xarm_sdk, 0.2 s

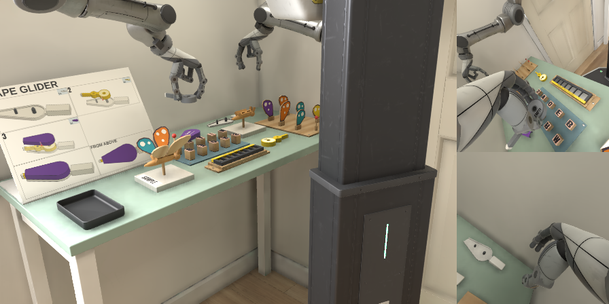R 755 -80 200, 0 0 -100, 88 47 0, 62, tips 12 12 134, 25 90 135, 7 90 135, -11 44 71. L 414 250 192, 2 0 -100, -15 99 -1, 39, tips 14 -22 134, 26 -77 136, 7 -77 135, -11 -47 60. Base. Camera -818 555 465, 89 -30 -34, -33 -94 -4
right.set_servo_cartesian([754.9, -79.8, 200.2, 179.9, 0.2, 118.0])
right.set_gripper_position(507)
right.move_thumb(12.2, 11.8, 133.7)
right.move_index(25.4, 89.9, 135.1)
right.move_middle(6.8, 89.7, 135.3)
right.move_ring(-10.8, 43.7, 71.3)
left.set_servo_cartesian([414.3, 250.1, 192.5, -179.7, 1.0, -171.4])
left.set_gripper_position(322)
left.move_thumb(13.9, -21.8, 133.9)
left.move_index(25.7, -77.1, 135.6)
left.move_middle(6.9, -77.4, 135.1)
left.move_ring(-10.7, -47.0, 60.2)
base.move(0.0, 0.0, 0.0)

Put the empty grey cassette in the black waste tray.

right.set_servo_cartesian([754.8, -80.0, 200.3, 179.9, 0.2, 118.0])
right.set_gripper_position(508)
right.move_thumb(11.9, 11.9, 133.7)
right.move_index(25.4, 89.7, 135.1)
right.move_middle(6.9, 90.4, 135.2)
right.move_ring(-10.7, 43.2, 70.7)
left.set_servo_cartesian([372.6, 287.2, 192.6, -179.9, 0.3, -176.9])
left.set_gripper_position(201)
left.move_thumb(13.9, -37.8, 130.9)
left.move_index(24.6, -68.6, 134.3)
left.move_middle(6.7, -70.0, 133.1)
